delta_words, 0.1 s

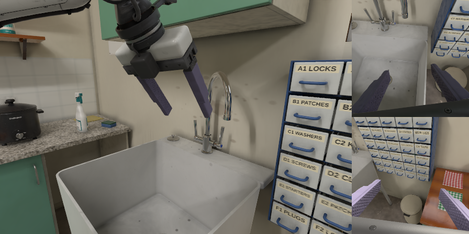R 387 44 -165, 30 53 79, 85 22 -47, 128. L 20 89 405, 40 79 47, 83 -9 -55, 90. Camera 1236, 0 26 97, 100 0 0

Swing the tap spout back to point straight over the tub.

R right 0 tipaway 0 L right 39 down 10 away 38 tipaway 6 ccw 6 tipright 1 close 5
